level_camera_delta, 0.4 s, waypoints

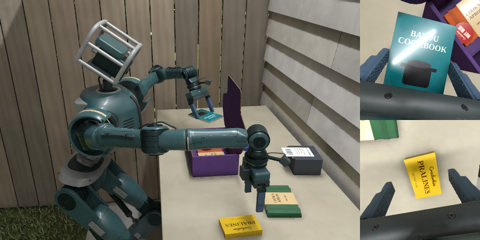R 219 635 877, 1 100 -1, 15 -1 -99, 92. L 111 614 1536, 35 87 -34, -71 1 -70, 99. Base. Camera 1547, -1 39 92, 100 1 0

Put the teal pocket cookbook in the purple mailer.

R500500500 L489491376500540500490 B500500500
